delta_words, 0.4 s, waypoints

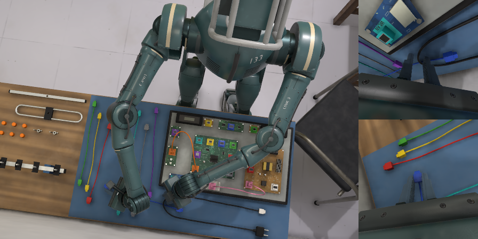R -252 1383 29, -61 75 26, 37 -2 93, 17. L -33 1398 -9, -37 90 -22, 50 0 -86, 22. Base. Camera 1420, 1 98 21, 100 -1 0

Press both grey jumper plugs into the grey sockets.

R right 0 close 17 L left 1 down 6
